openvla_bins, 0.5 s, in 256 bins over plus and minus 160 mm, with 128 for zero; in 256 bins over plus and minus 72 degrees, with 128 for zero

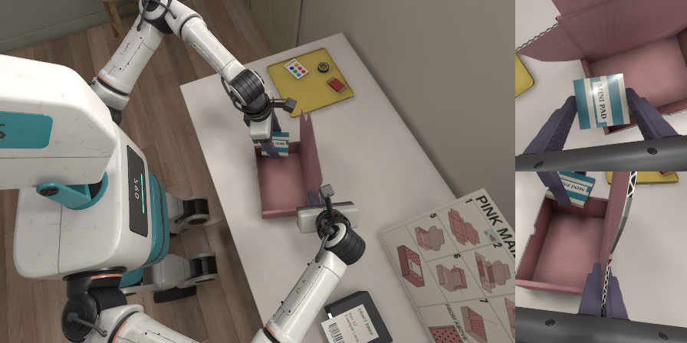R 151 66 782, -3 -27 96, 99 -11 1, 2. L 54 -87 851, 30 37 88, -8 93 -36, 78. Base. Camera 863, -4 -38 -93

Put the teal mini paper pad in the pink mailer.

128 128 128 128 128 128 0 149 220 116 128 121 113 150 128 128 128
